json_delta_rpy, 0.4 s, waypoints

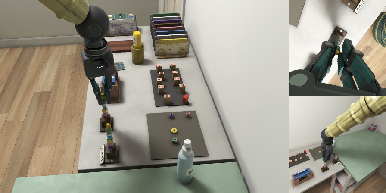R 726 -251 139, 1 1 -100, -88 47 0, 12. Base. Camera 331 -836 691, 54 56 -63, 70 -71 -2

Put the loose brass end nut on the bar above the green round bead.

{"arm": {"position": {"x": -5.4, "y": 3.9, "z": -3.2}, "rotation": {"roll": 0.1, "pitch": 0.9, "yaw": -22.6}, "grip": 0.00}}
